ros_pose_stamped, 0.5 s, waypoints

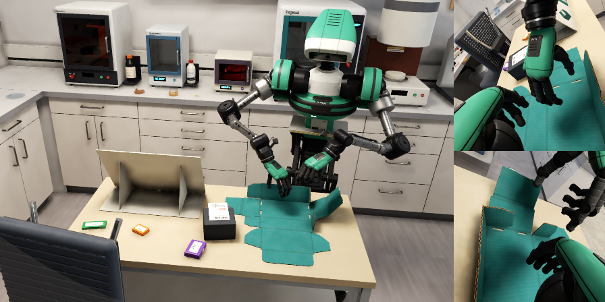R 465 -127 927, -1 -3 -100, 38 92 -3, 65, tips 15 7 124, 21 86 125, 4 87 125, -13 87 121, -28 89 109. L 476 -4 996, 4 -6 -100, -57 82 -7, 73, tips 16 2 124, 18 -101 125, 2 -71 120, -11 -52 109, -21 -42 91. Base. Camera 1912 16 1818, -87 -22 -45, -26 96 3
right_pose: {position: {x: 0.4646, y: -0.1270, z: 0.9267}, orientation: {x: -0.194, y: -0.981, z: 0.016, w: 0.003}}
right_gripper: {position: 0.0648}
right_thumb: {thumb_x: 0.0148, thumb_y: 0.0067, thumb_z: 0.1243}
right_index: {index_x: 0.0209, index_y: 0.0864, index_z: 0.1253}
right_middle: {middle_x: 0.0043, middle_y: 0.0866, middle_z: 0.1248}
right_ring: {ring_x: -0.0130, ring_y: 0.0870, ring_z: 0.1214}
right_little: {little_x: -0.0278, little_y: 0.0891, little_z: 0.1093}
left_pose: {position: {x: 0.4761, y: -0.0036, z: 0.9964}, orientation: {x: -0.299, y: 0.954, z: -0.035, w: 0.010}}
left_gripper: {position: 0.0729}
left_thumb: {thumb_x: 0.0162, thumb_y: 0.0021, thumb_z: 0.1236}
left_index: {index_x: 0.0176, index_y: -0.1009, index_z: 0.1248}
left_middle: {middle_x: 0.0025, middle_y: -0.0709, middle_z: 0.1197}
left_ring: {ring_x: -0.0114, ring_y: -0.0516, ring_z: 0.1089}
left_little: {little_x: -0.0212, little_y: -0.0418, little_z: 0.0908}
base: {forward: 0.0000, left: 0.0000, turn_left: 0.000}

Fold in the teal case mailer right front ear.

right_pose: {position: {x: 0.4645, y: -0.1270, z: 0.9264}, orientation: {x: -0.194, y: -0.981, z: 0.016, w: 0.003}}
right_gripper: {position: 0.0651}
right_thumb: {thumb_x: 0.0149, thumb_y: 0.0064, thumb_z: 0.1243}
right_index: {index_x: 0.0205, index_y: 0.0866, index_z: 0.1258}
right_middle: {middle_x: 0.0044, middle_y: 0.0860, middle_z: 0.1252}
right_ring: {ring_x: -0.0130, ring_y: 0.0872, ring_z: 0.1214}
right_little: {little_x: -0.0277, little_y: 0.0891, little_z: 0.1093}
left_pose: {position: {x: 0.4761, y: -0.0037, z: 0.9964}, orientation: {x: -0.299, y: 0.954, z: -0.035, w: 0.010}}
left_gripper: {position: 0.0960}
left_thumb: {thumb_x: 0.0150, thumb_y: 0.0119, thumb_z: 0.1230}
left_index: {index_x: 0.0206, index_y: -0.1059, index_z: 0.1248}
left_middle: {middle_x: 0.0035, middle_y: -0.1059, middle_z: 0.1257}
left_ring: {ring_x: -0.0123, ring_y: -0.1072, ring_z: 0.1213}
left_little: {little_x: -0.0283, little_y: -0.1046, little_z: 0.1018}
